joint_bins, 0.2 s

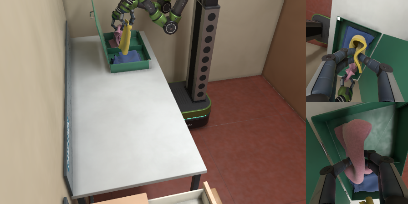R joints -18 9 104 -16 -74 -158, 562 -100 950, 2 0 -100, -99 10 -2, 7, tips 0 -11 141, 12 14 145, -12 13 145. L joints -4 18 127 -12 -106 -169, 528 207 1129, 0 -1 -100, 97 24 0, 1, tips 0 9 141, 12 -10 145, -12 -9 143. Torso joints 698. Base. Camera 773 1980 1953, -18 -74 -65, -97 23 1

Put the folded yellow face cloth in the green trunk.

127 122 131 129 132 126 0 128 128 128 128 128 128 128 128 128 128 128 128 128 128 128 0 128 128 128 128 128 128 128 128 128 128 128 128 128
